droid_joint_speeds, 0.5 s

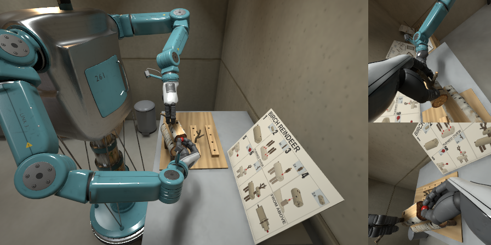R joints 37 34 -47 70 123 -64 21, 439 -91 1013, -52 86 0, 74 45 -50, 8, tips 15 35 123, 23 57 124, 6 59 125. L joints 99 25 -112 117 59 -38 43, 372 -25 1064, 1 -3 -100, -41 91 -3, 24, tips 15 -28 125, 24 -66 125, 6 -66 125. Torso joints 432. Base. Camera 550 -574 1460, -17 79 -59, 97 22 1

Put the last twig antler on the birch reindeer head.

[0.00, 0.00, 0.00, 0.00, 0.00, 0.00, 0.00, 1.00, 0.000, -0.002, 0.002, 0.001, 0.002, 0.001, 0.000, 0.000, 0.000, 0.03, -0.09, 0.14, 0.14, -0.08, -0.36, 0.42, 0.75, 0.000, 0.000, 0.000, 0.000, 0.000, 0.000, 0.000, 0.000, 0.000, 0.000, 0.000, 0.000, 0.000]
